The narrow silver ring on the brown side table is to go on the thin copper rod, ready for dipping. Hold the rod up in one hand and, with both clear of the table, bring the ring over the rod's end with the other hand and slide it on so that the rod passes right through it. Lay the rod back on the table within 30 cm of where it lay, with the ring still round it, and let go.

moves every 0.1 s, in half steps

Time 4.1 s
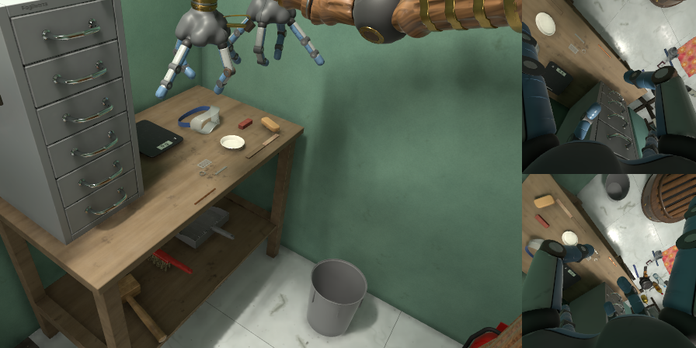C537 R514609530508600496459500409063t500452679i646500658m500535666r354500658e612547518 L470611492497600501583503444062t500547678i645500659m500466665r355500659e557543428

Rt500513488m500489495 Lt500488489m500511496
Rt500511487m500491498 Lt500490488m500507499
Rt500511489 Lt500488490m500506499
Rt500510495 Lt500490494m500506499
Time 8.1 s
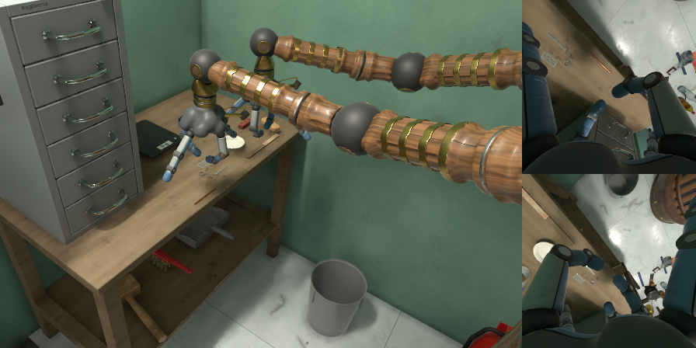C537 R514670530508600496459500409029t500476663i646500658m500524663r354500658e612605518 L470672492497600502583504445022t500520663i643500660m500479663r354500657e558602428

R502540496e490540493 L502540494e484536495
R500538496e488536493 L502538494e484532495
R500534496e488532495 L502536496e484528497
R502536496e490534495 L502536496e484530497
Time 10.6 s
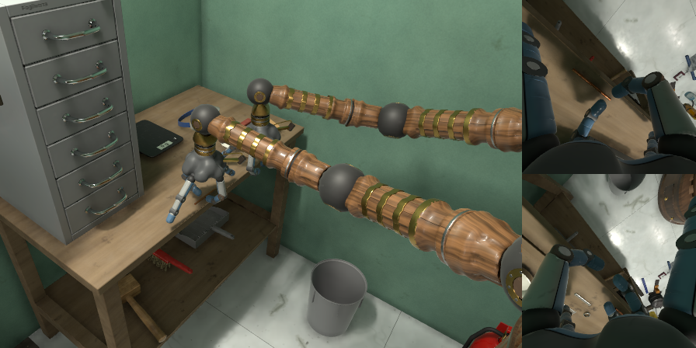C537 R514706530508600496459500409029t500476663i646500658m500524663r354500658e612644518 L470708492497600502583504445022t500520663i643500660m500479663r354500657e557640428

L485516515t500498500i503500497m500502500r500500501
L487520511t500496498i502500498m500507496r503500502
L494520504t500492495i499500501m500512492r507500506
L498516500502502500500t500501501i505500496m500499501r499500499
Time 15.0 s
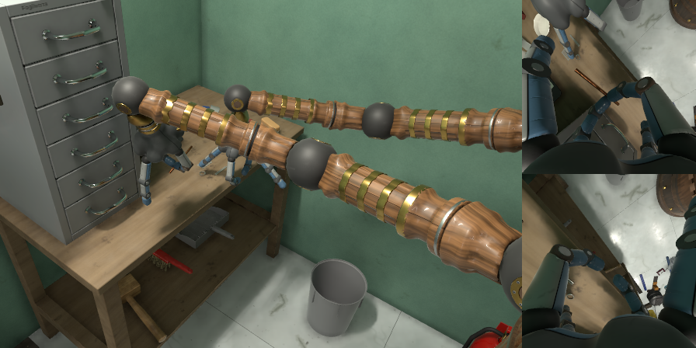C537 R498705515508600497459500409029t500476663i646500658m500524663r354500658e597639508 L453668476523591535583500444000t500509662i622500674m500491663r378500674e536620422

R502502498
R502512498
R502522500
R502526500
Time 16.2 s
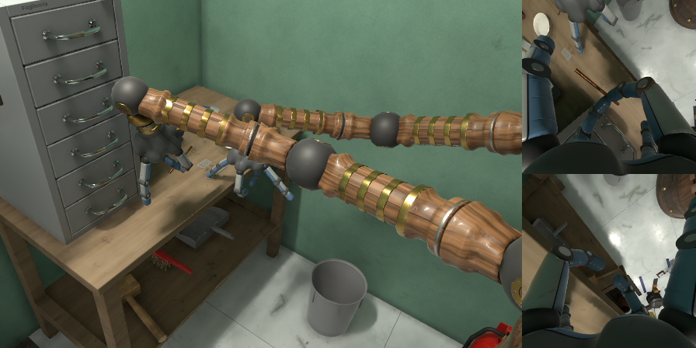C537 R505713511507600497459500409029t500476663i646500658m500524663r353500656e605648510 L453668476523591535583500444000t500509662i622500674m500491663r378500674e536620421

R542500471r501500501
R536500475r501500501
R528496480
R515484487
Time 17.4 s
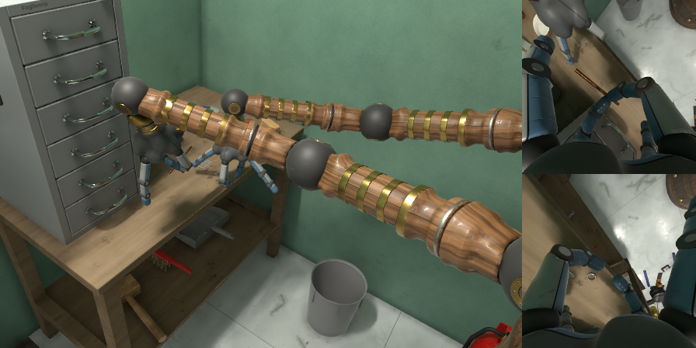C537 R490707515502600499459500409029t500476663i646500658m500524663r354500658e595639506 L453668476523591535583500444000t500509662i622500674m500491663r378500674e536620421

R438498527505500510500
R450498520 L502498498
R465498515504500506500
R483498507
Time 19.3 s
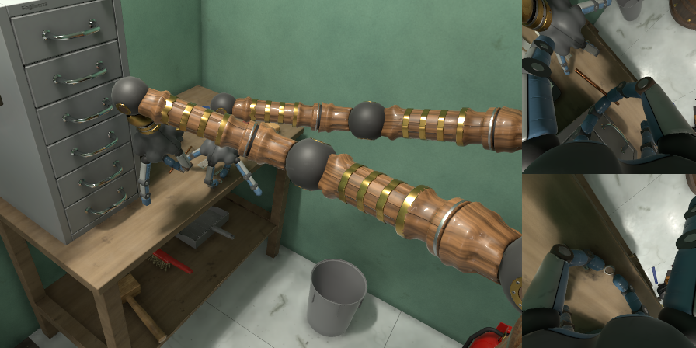C537 R480714521497600502459500409029t500476663i646500658m500524663r354500658e584633496 L453668476523591535583500444000t500509662i622500674m500491663r378500674e536620421

R504506496
hold
hold
Rt500504500m500496500
hold
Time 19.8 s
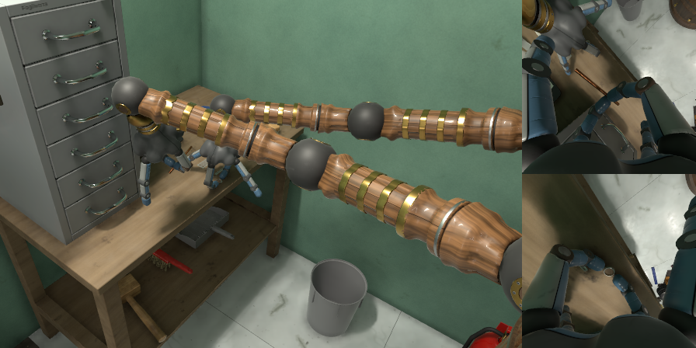C537 R480715520497600501459500409028t500476662i646500658m500524662r354500658e584633495 L453668476523591535583500444000t500509662i622500674m500491663r378500674e536620421

Rt500504501m500496501
Rt500504501m500496501
Rt500504501m500496501
Rt500505500m500495500
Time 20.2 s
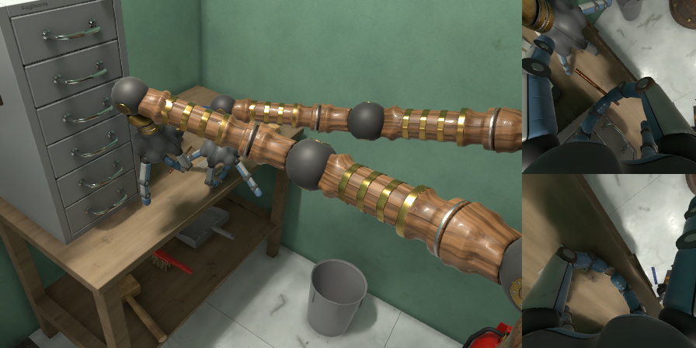C537 R480715520497600502459500409017t500482663i646500658m500518663r354500658e584633495 L453668476523591535583500444000t500509662i622500674m500491663r378500674e536620421

R504500498t500501499m500498499
Rt500502497i496500503m500496496r506500505
Ri493500506m500495496r507500506
Rt500504498i492500506m500494497r508500506
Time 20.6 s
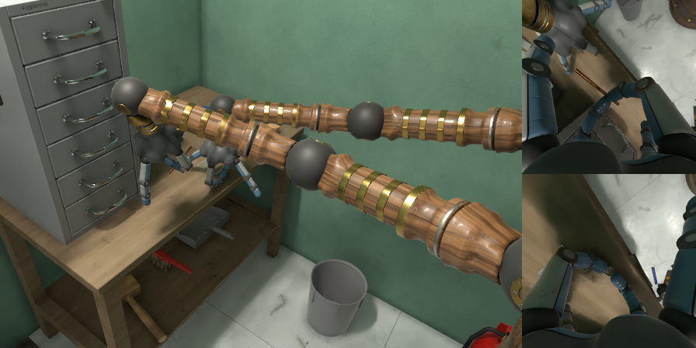C537 R480715520497600501459500409015t500482662i642500661m500517662r358500661e584633495 L453668476523591535583500444000t500509662i622500674m500491663r378500674e536620421

Ri492500506r508500506
Ri492500506r508500506
Ri492500505r508500505
R504488496i492500505r508500505
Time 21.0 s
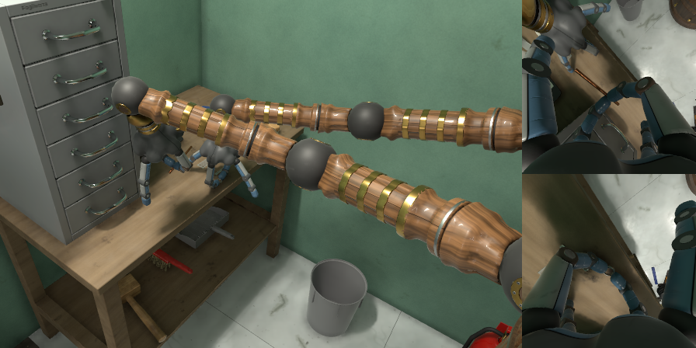C537 R480715521497600502459500409015t500483663i633500668m500517663r367500668e584633495 L453668476523591535583500444000t500509662i622500674m500491663r378500674e536620421

R504472496i492500505r508500505 Lt500496497m500503498r501500501
R502452494498496506500i492500505r508500504
R501430486493492515500i493500504r507500504
R499422482488488523500
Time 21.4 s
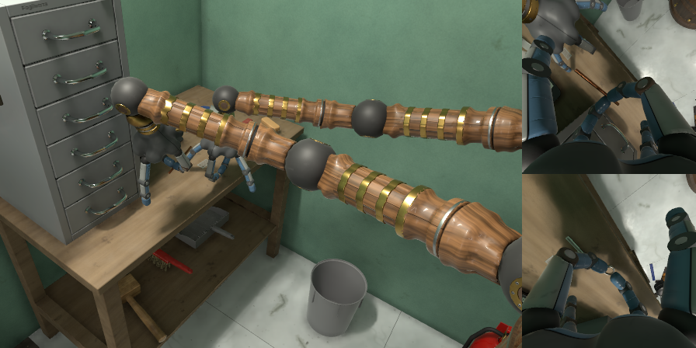C537 R479705519491600500462496408014t500483663i623500673m500517663r377500673e589634502 L453668476523591535583500444000t500509662i622500674m500491663r379500675e536620421

R497428482484484529500
R496444480482484531500
R494458479482484531500
R494466479484484531500e539532519
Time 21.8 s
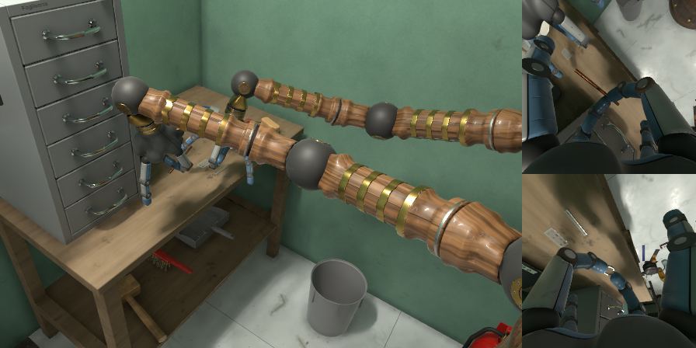C537 R477693515471595486476479405014t500483663i621500674m500517663r379500674e601641511 L453668476523591535583500444000t500509662i622500674m500491663r379500675e536620421

R494472479484484531500e537532515
R493476481482484531500
R493480481481482533500
R493482481483484533500
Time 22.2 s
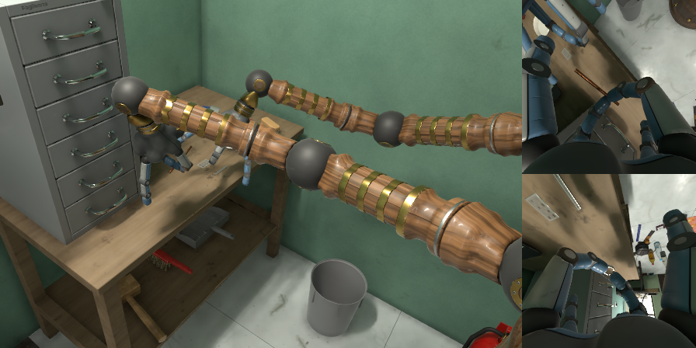C537 R475687510452583470494464407014t500483663i621500674m500517663r379500674e610650513 L453668476523591535583500444000t500509662i622500674m500491663r379500675e536620421

R494484479484484531500
R494486479484484531500
R493486481484484531500
R493484481483484533500
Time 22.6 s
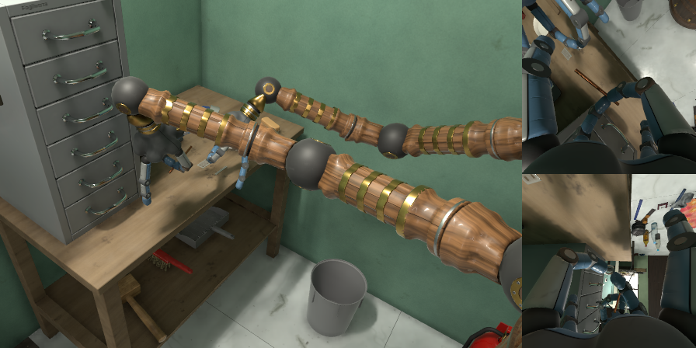C537 R473684506441568457512455412014t500483663i621500674m500517663r379500674e614658511 L453668476523591535583500444000t500509662i622500674m500491663r379500675e536620421

R492484479483484533500
R492484477484484531500
R490478475484484531500
R486468473486486527500
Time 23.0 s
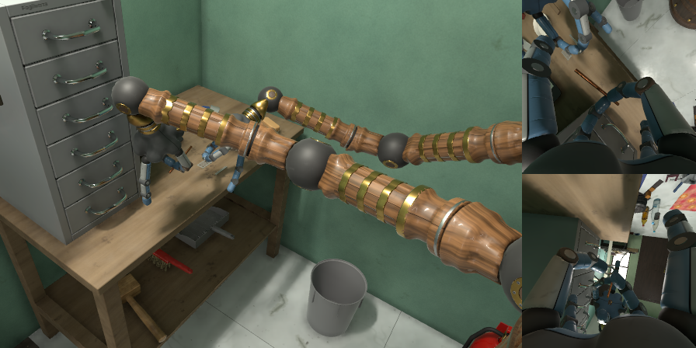C537 R470679501433544440537450422014t500483663i621500674m500517663r379500674e614663506 L453668476523591535583500444000t500509662i622500674m500491663r379500675e536620421

R484456471488490521500
R486450471493494514500
R488454475
R493466481498498502500e486480505
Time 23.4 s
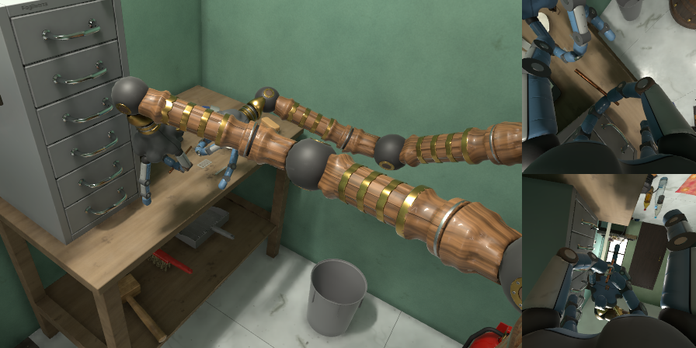C537 R467670496432534435546451426014t500483663i621500674m500517663r379500674e611663504 L453668476523591535583500444000t500509662i622500674m500491663r379500675e536620421

R499484490
hold
R502498498
hold
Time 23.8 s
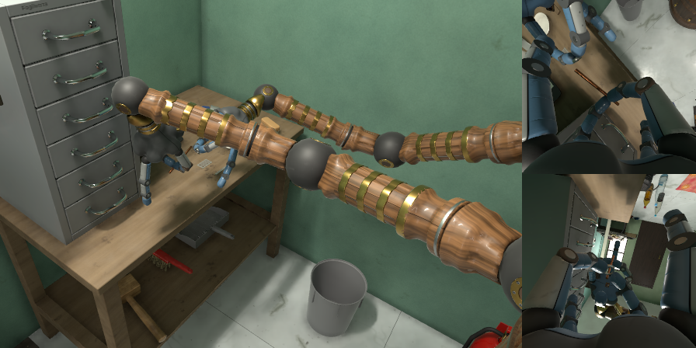C537 R466667495433533434547450427014t500483663i621500674m500517663r379500675e611661505 L453668476523591535583500444000t500509662i622500674m500491663r379500675e536620421

R498492494
R497482492
R493472489
R493468487
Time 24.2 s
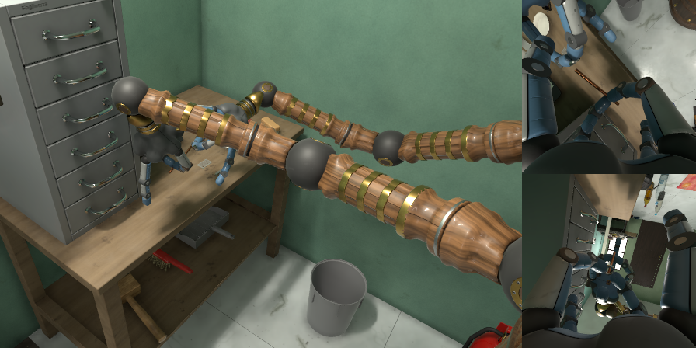C537 R465663493433533434547450427014t500483663i621500674m500517663r379500674e610660505 L453668476523591535583500444000t500509662i622500674m500491663r379500675e536620421

R491472485
R491476483
R489486481
R489500481500502500500
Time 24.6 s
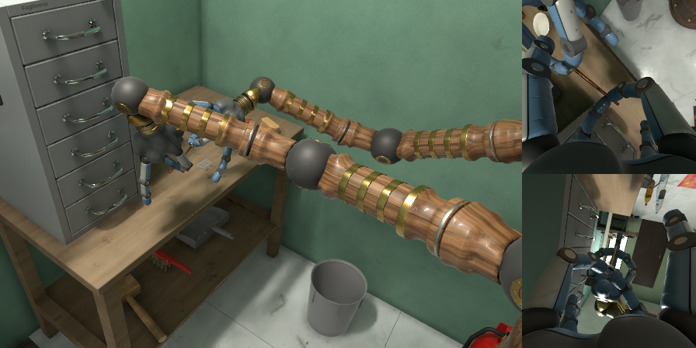C537 R462659490433533434547450427014t500483663i621500674m500517663r379500674e608658505 L453668476523591535583500444000t500509662i622500674m500491663r379500675e536620421

R489508481m499494496
R490510479
R490508479
R491510481
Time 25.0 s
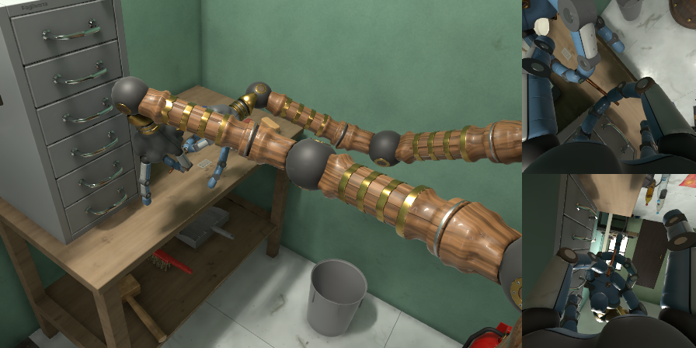C537 R460662487432533434547450427014t500483663i621500674m499517663r379500674e606659503 L453668476523591535583500444000t500509662i622500674m500491663r379500675e536620421

R493506485
hold
hold
hold
Rt500501499m500497498
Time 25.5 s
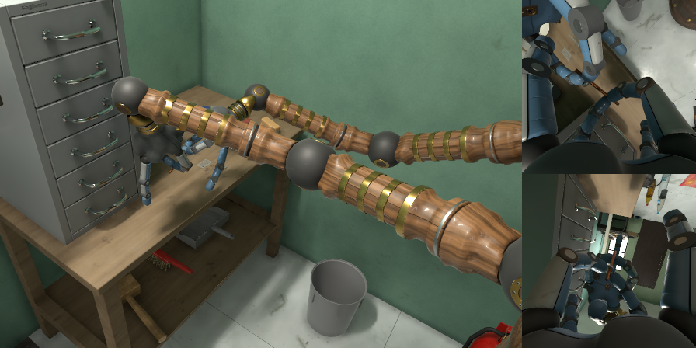C537 R459663485432533434546450427014t500483663i621500674m499517663r379500675e605659502 L453668476523591535583500444000t500509662i622500674m500491663r379500675e536620421

Rt500500501m500499500
Rt500499500m500501500
Rt500498500m500502500
Rt500497499m500504500
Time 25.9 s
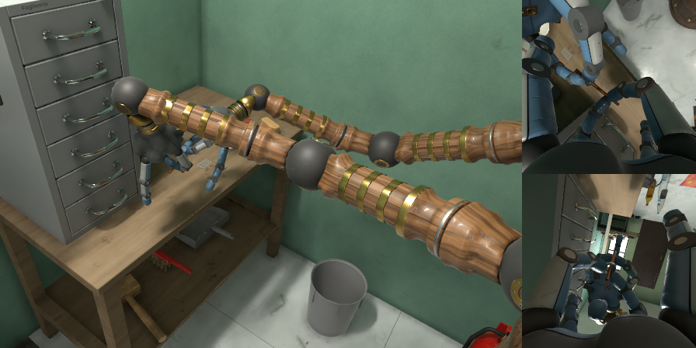C537 R459663485432533434546450427016t500482663i621500674m499517663r379500675e605659502 L453668476523591535583500444000t500509662i622500674m500491663r379500675e536620421

Rt500493500i511500494m500508500r489500494
Rt500492500i516500490m500508500r484500490
Ri516500489r484500489
Ri514500489r485500489
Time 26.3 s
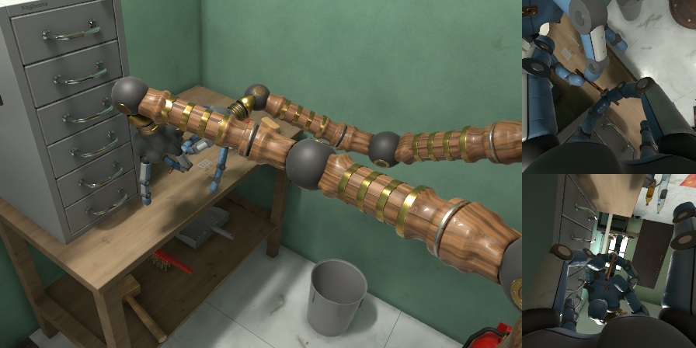C537 R459663485432533434546450427030t500475663i632500668m499524663r368500668e605659502 L453668476523591535583500444000t500509662i622500674m500491663r379500675e536620421

Ri510500492m501502500r489500492
R508498505i507500494
R515494515i504500497r497500498
R522500526
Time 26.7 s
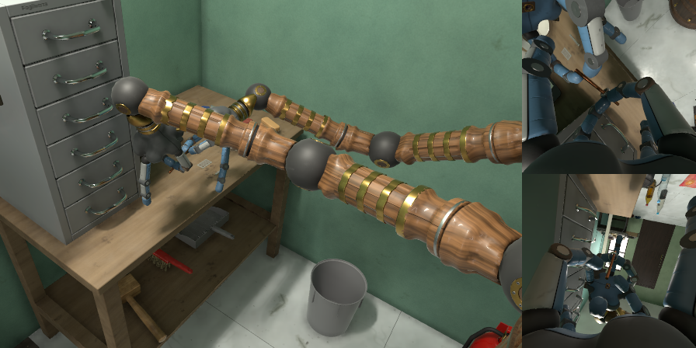C537 R460663486432533434546450427034t500473663i644500659m500527663r355500658e606660503 L453668476523591535583500444000t500509662i622500674m500491663r379500675e536620421

R527516534
R533530543502498500500r499500499
R538532553e517500515
R545520564e522494524 L502506498498500502500
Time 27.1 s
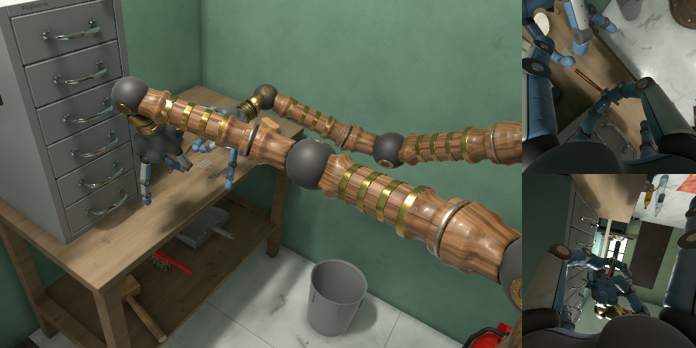C537 R467668496432533434547451427034t500473663i646500658m500527663r354500658e611662505 L453668476523591535583500444000t500509662i622500674m500491663r379500675e536620421

R553500572500500500500e522490528 L504518500492500505500
R553484572e520484528 L506536504487500511500
R547482566 L505556508481500515500
R538484553 L505572512477498518500
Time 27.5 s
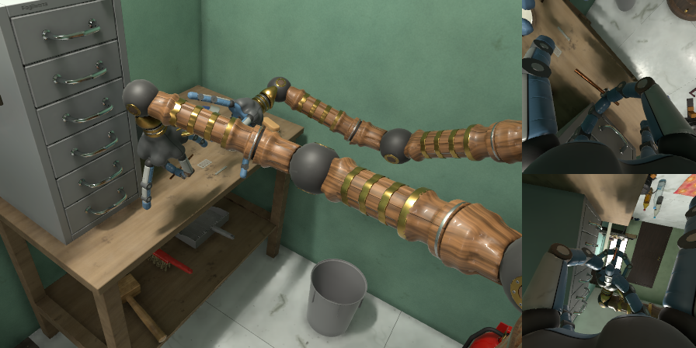C537 R478667512432533434547451427034t500473663i646500658m500527663r354500658e618661511 L453676477517595526583501444000t500509662i622500674m500491663r379500675e539624422

R527488536 L503580512474498522500
R516490521 L503582512474500522500
R508494507 L503582510476500520500
R502496498 L504578506483500517500
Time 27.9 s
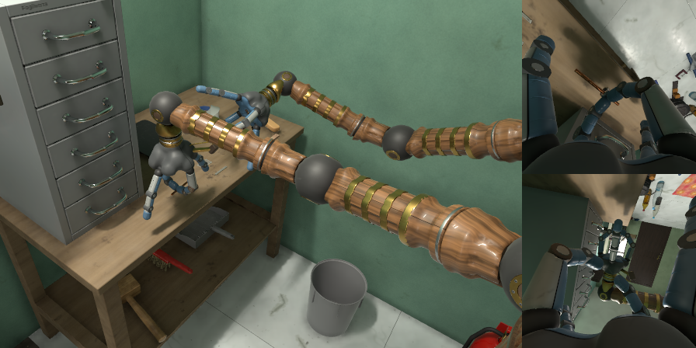C537 R482665518432533434547451427034t500473663i646500658m500527663r354500658e619659513 L453692480504600509583502444000t500509662i621500674m500491663r379500675e542632423

L504574502489500509500
L504560500496500506500
L502548496
L502530496
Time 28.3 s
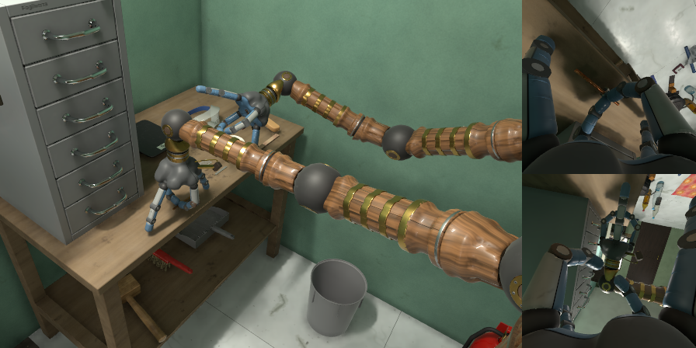C537 R482665518432533434547451427034t500473663i646500658m500527663r354500658e619659513 L453708481498600501583503444000t500509662i621500674m500491663r379500675e542636421

L502510496
hold
hold
hold
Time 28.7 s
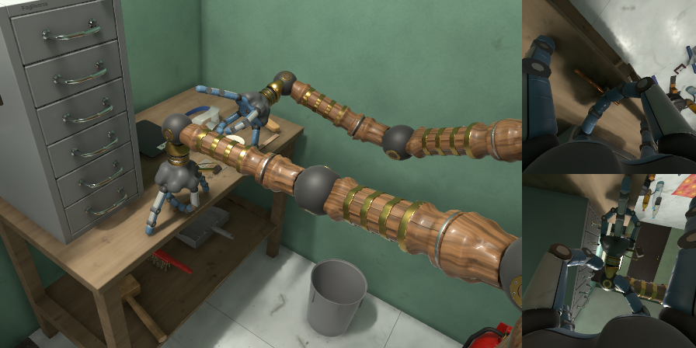C537 R482665518432533434547451427034t500473663i646500658m500527663r354500658e619659513 L453711481497600502583503444000t500509662i621500674m500491663r379500675e542637420

hold
R500498496 L502496494
hold
R500498496
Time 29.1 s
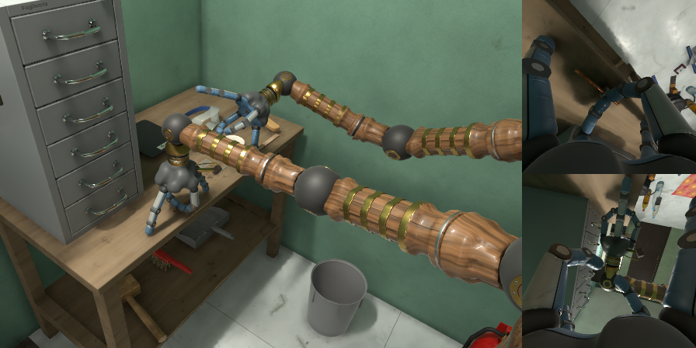C537 R481665518432533434547451427034t500473663i646500658m500527663r354500658e619659513 L453711481497600502583503444000t500509662i621500674m500491663r379500675e542637420

hold
hold
R500496496 L502502496t500497497i501500500m500502499r499500499
L502504496i503500498r497500498
L502508494t500498498i505500497r494500497
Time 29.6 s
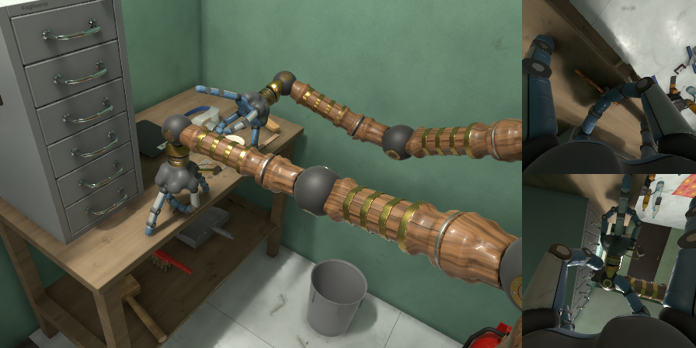C537 R481665518432533434547451427034t500473663i646500658m500527663r354500658e619659513 L453712481497600502583503444000t500509662i623500674m500491663r378500674e542637420

L502508494t500499499i507500496m500501500r492500496
L502508496i509500495r491500495
L500506496i508500495r493500495
L500504496i506500496r494500496
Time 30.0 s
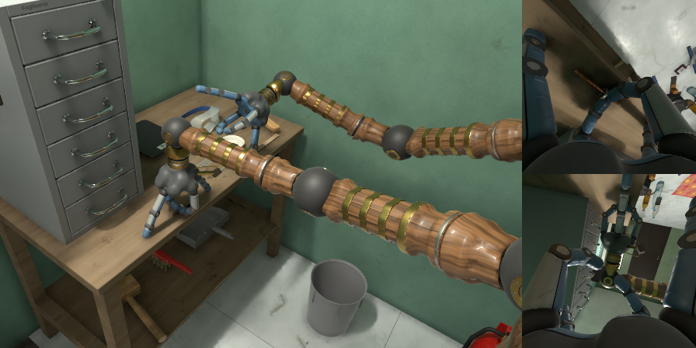C537 R481665518432533434547451427034t500473663i646500658m500527663r354500658e619659513 L453713481497600502583503444000t500509662i633500668m500490663r368500668e541637420

Li504500497m500502499r496500497
Lr497500498
hold
Lm500501499
Lt500499500
Lt500501500i499500501m500499500r501500500
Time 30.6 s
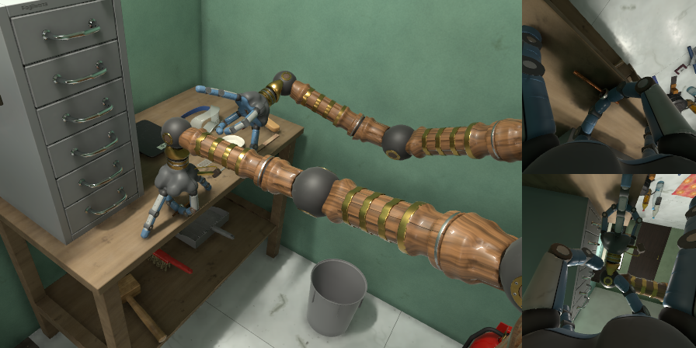C537 R481665518432533434547451427034t500473663i646500658m500527663r354500658e619659513 L453714481497600502583503444000t500509662i636500666m500490663r364500666e541637419

Lt500502500m500498500
Lt500503500m500497500
Lt500503500m500497500
Lt500506500i502500499m500494500r498500499
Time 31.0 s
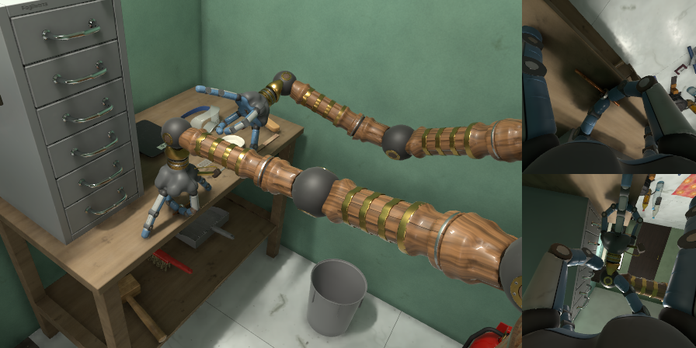C537 R481665518432533434547451427034t500473663i646500658m500527663r354500658e619659513 L453714481497600502583503444005t500512662i635500666m500488663r365500666e541637419

Lt500510500i505500496m500490500r494500496
Li509500493r492500495
Li505500495r492500494
Li505500496r494500495
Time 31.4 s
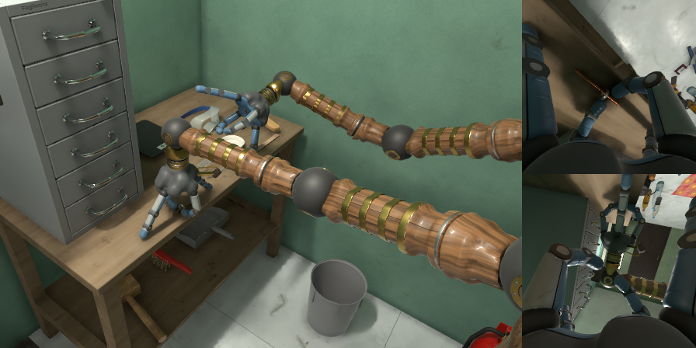C537 R481665518432533434547451427034t500473663i646500658m500527663r354500658e619659513 L453714481497600502583503444023t500522662i640500663m500479663r358500661e541637419

Li505500496
L504494494i503500497
L504480494t500500501i505500496r498500498
L502464496i505500496r497500497
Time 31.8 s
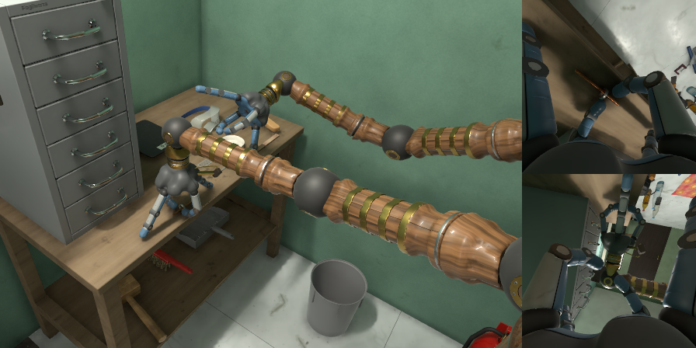C537 R481665518432533434547451427034t500473663i646500658m500527663r354500658e619659513 L453712481497600502583503444024t500522662i641500662m500478663r357500660e542638420

L504444494i505500496e499476510
L509432489e509478517
L521424484i501500499r496500496
L532422476
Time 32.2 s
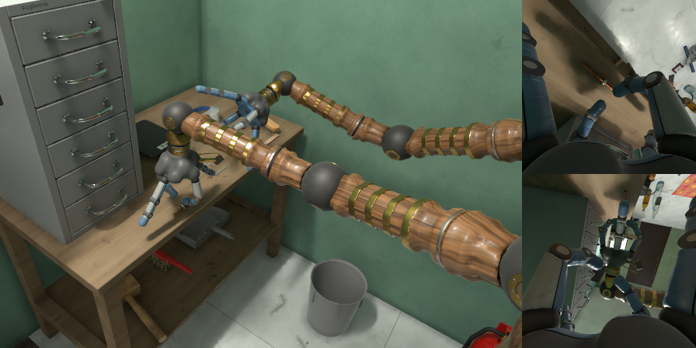C537 R481665518432533434547450427034t500473663i646500658m500527663r354500658e619659513 L455699479497600502583504444024t500522663i645500659m500478663r357500660e548637425

L536422475
L534428475i502500498
L528444478498498498500
L521460484
